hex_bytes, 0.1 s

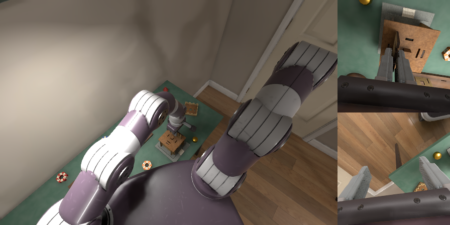R 378 701 368, 0 100 0, -94 0 -34, 94. L 37 805 386, 0 100 1, -66 1 -75, 11. Base. Camera 1751, 0 84 54, 100 0 0

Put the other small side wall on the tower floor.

8008008008008008000007CC8437468007FF7ABC66800800800
